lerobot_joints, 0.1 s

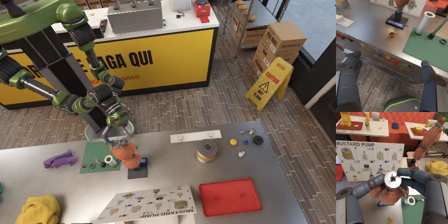R joints -29 54 76 -22 -77 124, 791 0 1178, 59 -59 -56, -59 -78 19, 24, tips 0 -21 129, 12 18 130, -12 21 131. L joints 3 -21 134 54 -81 59, 466 120 912, 76 -21 -61, -26 -97 1, 126, tips 0 75 145, 12 -74 146, -12 -74 146. Torso joints 569. Base. Camera 1184 22 1830, -47 32 -82, 65 75 -8
{"right_j1.pos": -28.9, "right_j2.pos": 54.2, "right_j3.pos": 76.4, "right_j4.pos": -21.5, "right_j5.pos": -77.4, "right_j6.pos": 123.9, "right_grip.pos": 19, "right_thumb_x.pos": 0.0, "right_thumb_y.pos": -21.5, "right_thumb_z.pos": 129.3, "right_index_x.pos": 11.5, "right_index_y.pos": 18.1, "right_index_z.pos": 130.2, "right_middle_x.pos": -11.5, "right_middle_y.pos": 21.5, "right_middle_z.pos": 130.9, "left_j1.pos": 3.2, "left_j2.pos": -20.7, "left_j3.pos": 134.2, "left_j4.pos": 54.4, "left_j5.pos": -80.8, "left_j6.pos": 59.4, "left_grip.pos": 100, "left_thumb_x.pos": 0.0, "left_thumb_y.pos": 75.1, "left_thumb_z.pos": 145.3, "left_index_x.pos": 11.5, "left_index_y.pos": -73.8, "left_index_z.pos": 146.5, "left_middle_x.pos": -11.5, "left_middle_y.pos": -73.8, "left_middle_z.pos": 146.4, "t1.pos": 569.4, "forward.pos": 0.0, "left.pos": 0.0, "turn_left.pos": 0.0}

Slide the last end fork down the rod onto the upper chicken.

{"right_j1.pos": -28.9, "right_j2.pos": 53.8, "right_j3.pos": 76.5, "right_j4.pos": -21.5, "right_j5.pos": -77.2, "right_j6.pos": 124.1, "right_grip.pos": 16, "right_thumb_x.pos": 0.0, "right_thumb_y.pos": -18.6, "right_thumb_z.pos": 128.5, "right_index_x.pos": 11.5, "right_index_y.pos": 17.8, "right_index_z.pos": 130.3, "right_middle_x.pos": -11.5, "right_middle_y.pos": 18.7, "right_middle_z.pos": 130.0, "left_j1.pos": 3.2, "left_j2.pos": -20.7, "left_j3.pos": 134.2, "left_j4.pos": 54.4, "left_j5.pos": -80.8, "left_j6.pos": 59.3, "left_grip.pos": 100, "left_thumb_x.pos": 0.0, "left_thumb_y.pos": 75.3, "left_thumb_z.pos": 145.2, "left_index_x.pos": 11.5, "left_index_y.pos": -74.2, "left_index_z.pos": 146.4, "left_middle_x.pos": -11.5, "left_middle_y.pos": -74.1, "left_middle_z.pos": 146.3, "t1.pos": 569.5, "forward.pos": 0.0, "left.pos": -0.1, "turn_left.pos": 0.0}
